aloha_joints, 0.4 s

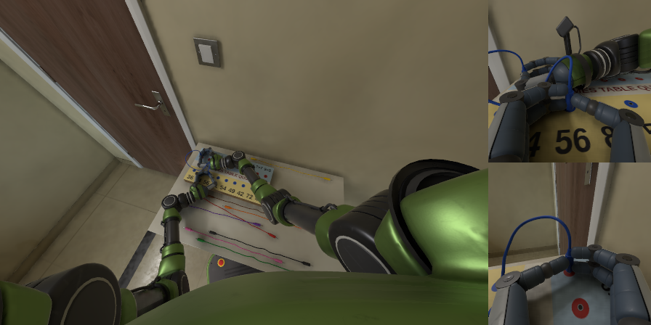R joints -15 22 53 86 -68 -13, 667 112 59, 71 69 -13, 71 -70 11, 2, tips 0 -9 126, 12 10 130, -12 10 130. L joints 6 -6 84 87 -81 -15, 541 70 55, 81 -58 -3, -58 -81 -10, 3, tips 0 10 127, 12 -10 130, -12 -10 130. Torso joints 573. Base. Camera 98 -15 806, 52 -12 -84, -22 -98 0
[0.112, -0.110, 1.464, 1.513, -1.413, -0.267, 0.02, 0.000, 0.010, 0.127, 0.012, -0.010, 0.130, -0.012, -0.010, 0.130, -0.261, 0.384, 0.919, 1.492, -1.191, -0.223, 0.02, 0.000, -0.009, 0.126, 0.012, 0.010, 0.130, -0.012, 0.010, 0.130, 0.573, 0.000, 0.000, 0.000]

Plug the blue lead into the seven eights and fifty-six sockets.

[0.109, -0.099, 1.422, 1.503, -1.405, -0.297, 0.00, 0.000, -0.003, 0.117, 0.012, 0.003, 0.122, -0.012, 0.003, 0.123, -0.262, 0.403, 0.852, 1.493, -1.182, -0.263, 0.00, 0.000, 0.003, 0.117, 0.012, -0.003, 0.123, -0.012, -0.003, 0.123, 0.572, 0.000, 0.000, 0.000]
